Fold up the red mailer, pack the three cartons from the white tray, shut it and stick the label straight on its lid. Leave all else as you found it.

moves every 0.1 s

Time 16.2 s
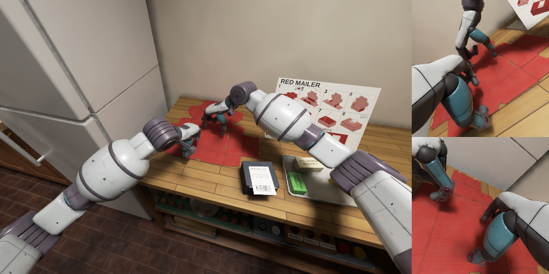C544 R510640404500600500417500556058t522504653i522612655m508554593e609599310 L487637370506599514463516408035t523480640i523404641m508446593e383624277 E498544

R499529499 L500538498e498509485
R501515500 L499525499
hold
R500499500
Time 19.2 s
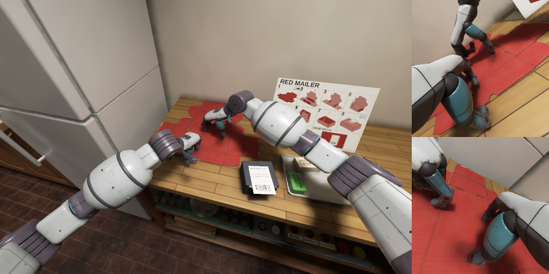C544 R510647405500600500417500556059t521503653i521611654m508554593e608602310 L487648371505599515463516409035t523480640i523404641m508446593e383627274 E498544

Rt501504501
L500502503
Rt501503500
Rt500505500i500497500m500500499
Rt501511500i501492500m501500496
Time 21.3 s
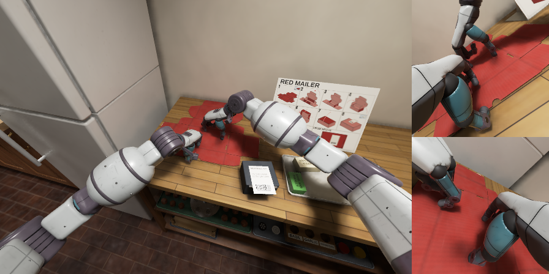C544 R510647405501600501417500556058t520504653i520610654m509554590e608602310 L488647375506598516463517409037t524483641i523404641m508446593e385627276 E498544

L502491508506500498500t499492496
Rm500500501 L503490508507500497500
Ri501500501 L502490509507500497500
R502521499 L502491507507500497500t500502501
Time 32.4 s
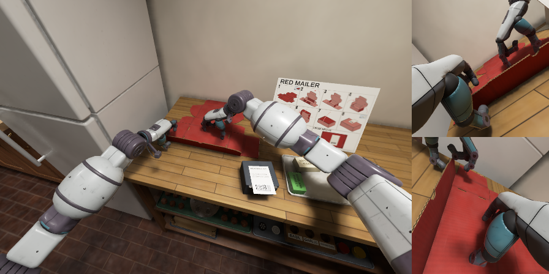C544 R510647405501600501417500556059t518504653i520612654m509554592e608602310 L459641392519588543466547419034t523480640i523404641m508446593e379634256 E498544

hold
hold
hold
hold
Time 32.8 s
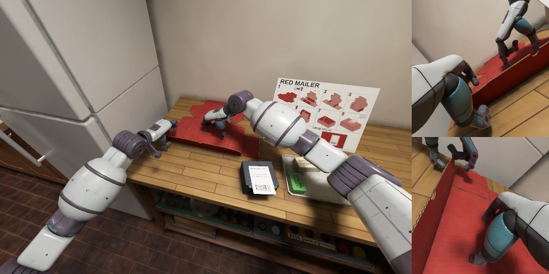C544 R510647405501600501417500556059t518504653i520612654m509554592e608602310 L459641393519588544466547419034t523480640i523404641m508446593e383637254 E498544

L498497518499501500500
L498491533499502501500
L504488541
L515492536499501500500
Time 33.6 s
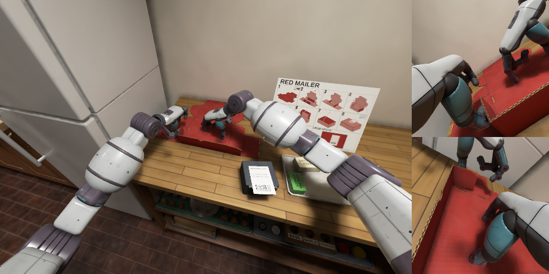C544 R510647405501600501417500556059t518503653i520611654m509554592e607602310 L473635410519589542464546419035t523480640i523404641m508446593e394634274 E498544

L537506491
L533507485
L521506488
L506503498500501500500
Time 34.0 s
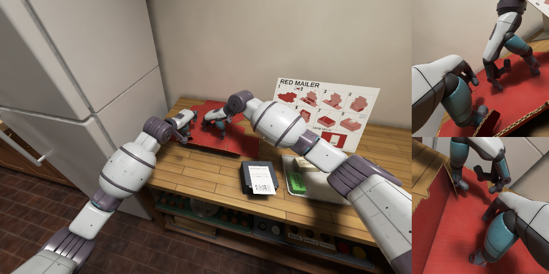C544 R510647405501600501417500556059t518504653i520612654m509554592e607602310 L483636405519588543464547419034t523480640i523404641m508446593e402639273 E498544

L484497514498505501500
L468490525496511502500
L461481528493514504500
L466479524491515505500
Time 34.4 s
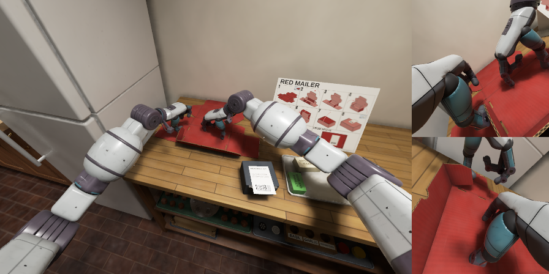C544 R510647405501600501417500556059t518503653i520611654m509554592e608602310 L473632412521592534450540423034t523480640i523404641m508446593e391628281 E498544

L474480525491515505500
L480486530491515506500
L489500539492514506500
L498513548493513505500
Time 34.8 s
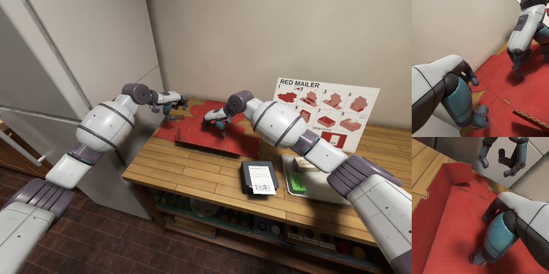C544 R510647405501600501417500556059t518504653i520612654m509554592e608602310 L466627422519596522435529430034t523480640i523404641m508446593e388611296 E498544

L504524552493511505500
L505525552494510505500
L505526548496508506500
L504528543497507505500
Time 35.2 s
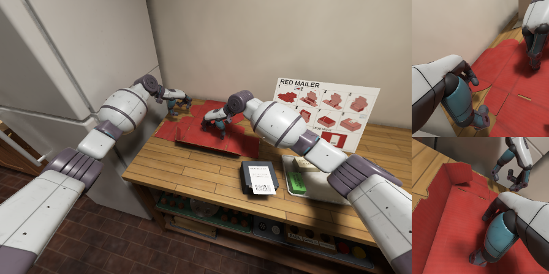C544 R510647405501600501417500556059t518504653i520612654m509554592e607602310 L467636440515598511423519439034t523480640i523404641m508446593e407600314 E498544

L503530529498505504500
L502531514
L499524505
hold
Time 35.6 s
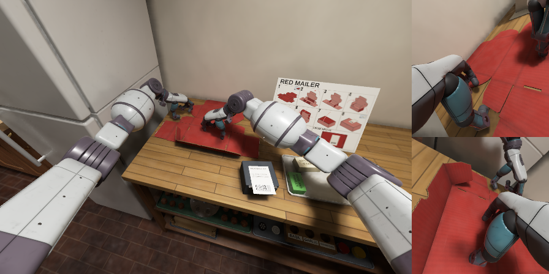C544 R510647405501600501417500556059t518504653i520612654m509554592e607602310 L468646447513599509420515442034t523480640i523404641m508446593e418595321 E498544

L499503503
R502520499
hold
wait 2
L499504502
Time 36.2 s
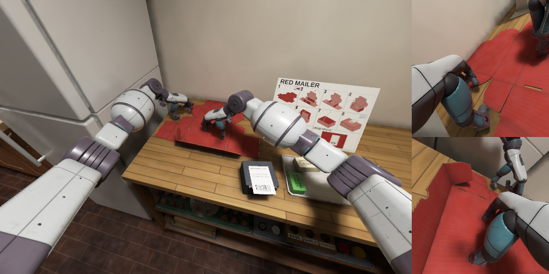C544 R510647405501600501417500556059t519504653i520612654m509554592e608602310 L468646447512599509420515442034t523480640i523404641m508446593e418596321 E498544

hold
hold
hold
L501503502
L503506502
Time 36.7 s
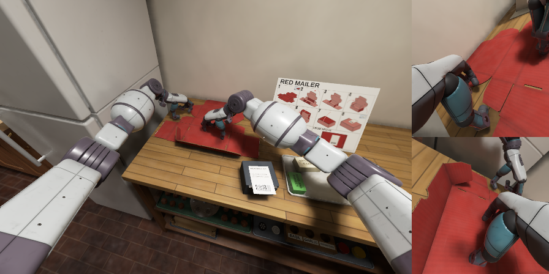C544 R510647405501600501417500556059t519504653i520612654m509554592e607602310 L468647447512599509420515442034t523480640i523404641m508446593e418596321 E498544

L505509502
L504510502
L502509502
hold
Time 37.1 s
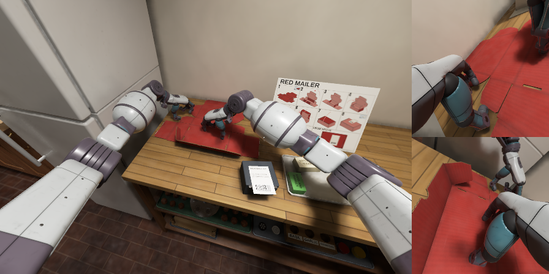C544 R510647405501600501417500556059t519504653i520612654m509554592e607602310 L469649447512599509420515442034t523480640i523404641m508446593e419596321 E498544

hold
hold
L504506501
L508506500
L511506500t501501501
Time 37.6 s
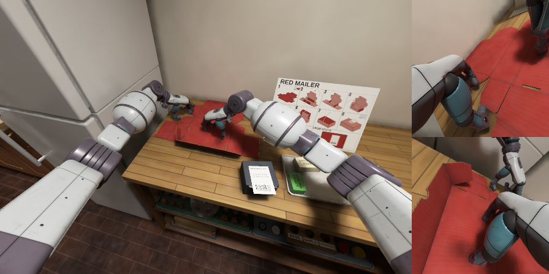C544 R510647405501600501417500556059t518504653i520612654m509554592e608602310 L470649447512599509420515442034t521480640i523404641m508446593e419597321 E498544

L512507500
L511507500
Lt506499500
Lt508498499
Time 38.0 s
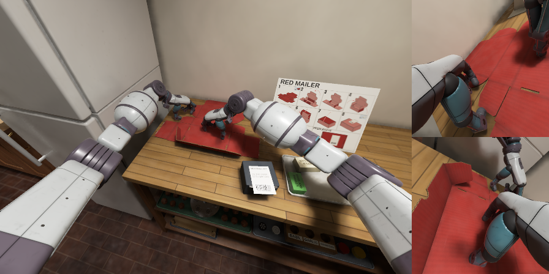C544 R510647405501600501417500556059t518503653i520611654m509554592e608602310 L472649446511599509419514443037t517482640i523404641m508446593e420597321 E498544

Lt509497499
Lt511497499
L506507502t512496499
L505506502t513496499
L505504502500500498500t513496498
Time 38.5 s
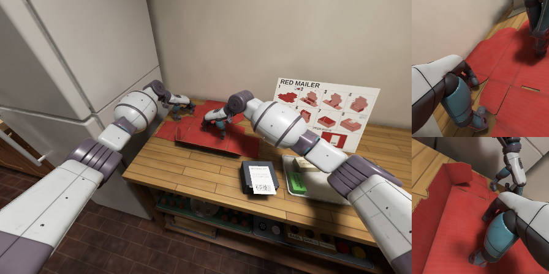C544 R510647405501600501417500556059t518503653i520611654m509554592e608602310 L471649447511599509419514443035t520481640i523404641m508446593e420597321 E498544

L506501501500500497500
L507497501501499497500t512497498
L509493500501499497500
L510491499501499497500
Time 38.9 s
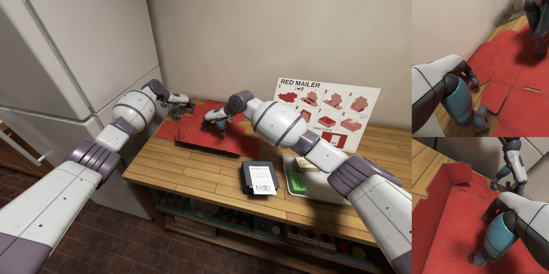C544 R510647405500600501417500556059t519502653i520610654m509554592e608602309 L471646446514598511419517444035t522481640i523404641m508446593e419597320 E498544

L511490499501499496500t511496497
L509491499501498497500t504498499
L504489500502498496500t494502501
L507490499502499496500t492503502
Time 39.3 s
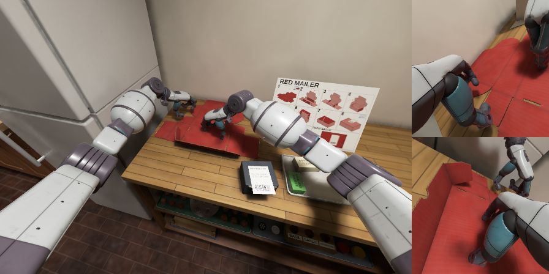C544 R509647405501600501417500556059t519504653i520612654m509554592e607602310 L474641445517598513421522443033t529478639i523404641m508446593e416599318 E498544

L511491498502500496500
L513492498502500497500
L513494498502500497500t499500500
L511496499502500497500
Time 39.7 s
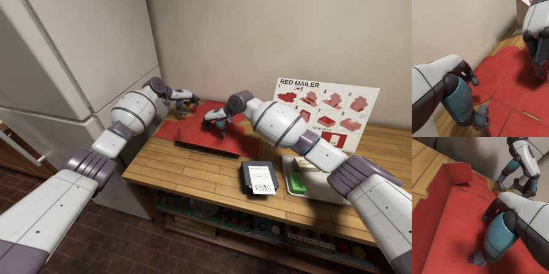C544 R510647405500600501417500556059t519503653i520611654m509554592e607602310 L479636444522596517422528444035t523480640i523404641m508446593e415602316 E498544

hold
hold
L500504502
hold
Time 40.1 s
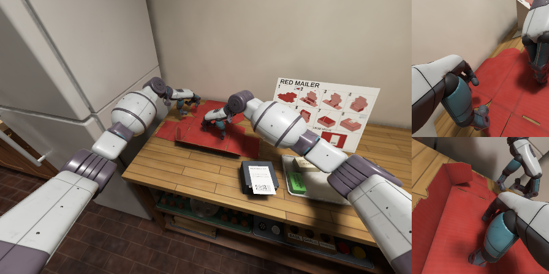C544 R510647405500600501417500556059t519503653i520611654m509554592e608602310 L480636443523596517422529444035t523480640i523404641m508446593e415603316 E498544

L497503503
L484499507498501501500
L470498512497501502500
L468511514495500506500
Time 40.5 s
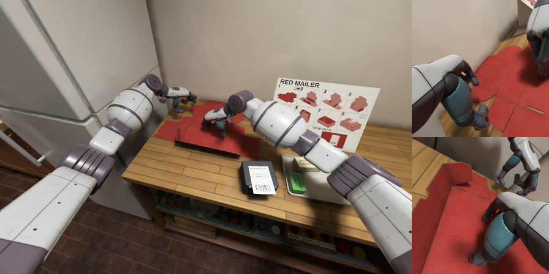C544 R510647405500600501417500556059t519503653i520611654m509554592e607602310 L472635446522596515421526444035t523480640i523404641m508446593e414600317 E498544

L477530512493500509500
L489536508494500508500
L496530505497500505500
L499518502
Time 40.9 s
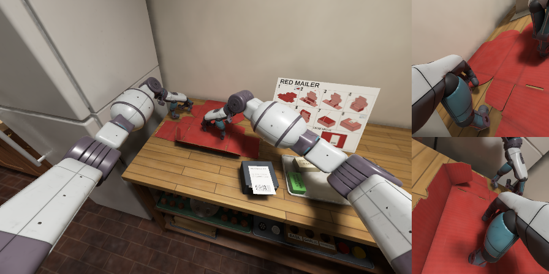C544 R510647405500600501417500556059t519503653i520611654m509554592e607602310 L467646447513599509419516443035t523480640i523404641m508446593e419595321 E498544

hold
hold
hold
hold
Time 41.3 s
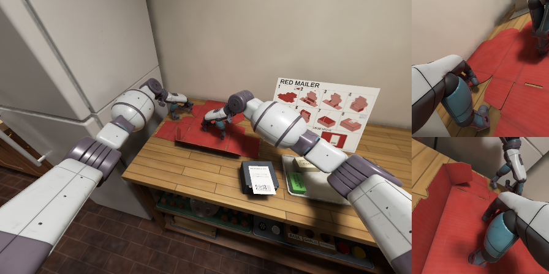C544 R510647405500600501417500556059t519503653i520611654m509554592e607602310 L468647447513599509419516443035t523480640i523404641m508446593e419596321 E498544

hold
L501504503
L505507502
L509510501
L508510501
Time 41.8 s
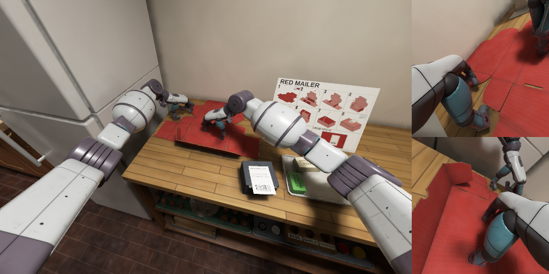C544 R510647405500600501417500556059t519503653i520611654m509554592e608602310 L469648447513599509419516443035t523480640i523404641m508446593e420596321 E498544

L503508502
L500507502
L500506502
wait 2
L504506501
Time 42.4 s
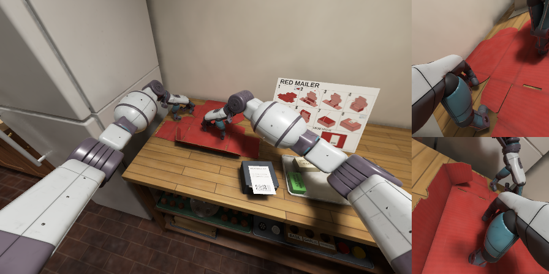C544 R510647405500600501417500556059t519503653i520611654m509554592e608602310 L470649447512599509419515443034t523480639i523404641m508446593e421596321 E498544

L508506500
L511506499
L512506500
L510507500t506499500
